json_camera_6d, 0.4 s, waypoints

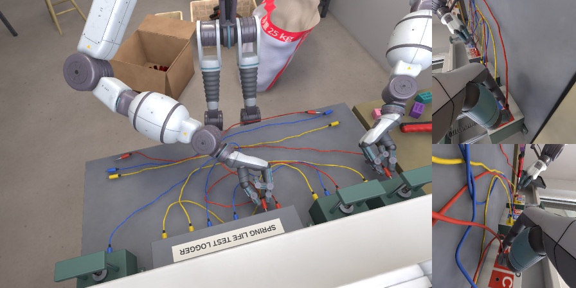R 143 170 815, 27 96 -9, 96 -27 4, 0, tips 21 44 153, 24 73 156, 9 55 79. L 549 78 850, 32 94 -8, 95 -32 -3, 1, tips 21 -44 152, 24 -74 155, 9 -56 79. Camera 828, -6 -57 -82
{"right": {"position": [0.143, 0.170, 0.815], "rotation": [-0.018, 0.101, 0.995, 0.963, -0.266, 0.044], "gripper": 0.000, "thumb": [0.021, 0.044, 0.153], "index": [0.024, 0.073, 0.156], "middle": [0.009, 0.055, 0.079]}, "left": {"position": [0.549, 0.078, 0.850], "rotation": [0.059, 0.068, 0.996, 0.945, -0.324, -0.034], "gripper": 0.001, "thumb": [0.021, -0.044, 0.152], "index": [0.024, -0.074, 0.155], "middle": [0.009, -0.056, 0.079]}}

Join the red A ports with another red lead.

{"right": {"position": [0.144, 0.174, 0.813], "rotation": [-0.018, 0.100, 0.995, 0.963, -0.266, 0.044], "gripper": 0.001, "thumb": [0.023, 0.058, 0.149], "index": [0.026, 0.058, 0.151], "middle": [0.009, 0.055, 0.080]}, "left": {"position": [0.550, 0.083, 0.848], "rotation": [0.058, 0.067, 0.996, 0.945, -0.324, -0.034], "gripper": 0.000, "thumb": [0.022, -0.056, 0.149], "index": [0.026, -0.061, 0.151], "middle": [0.009, -0.055, 0.080]}}
